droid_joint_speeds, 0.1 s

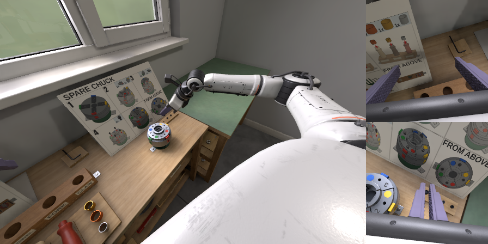R joints 73 60 -80 102 -106 50 5, 588 -232 92, 52 33 -79, 61 -79 7, 9. L joints 66 67 -53 125 -121 91 60, 506 321 193, 57 10 -82, 17 -98 0, 128. Torso joints 314. Base. Camera 137 -46 505, 58 -39 -71, -56 -83 0

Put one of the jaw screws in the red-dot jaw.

[0.39, -0.22, -0.08, 1.17, -1.18, 1.47, 1.57, 1.00, 0.00, 0.00, 0.00, -0.01, 0.00, 0.00, 0.00, 0.00, 0.000, 0.000, 0.000, 0.00]
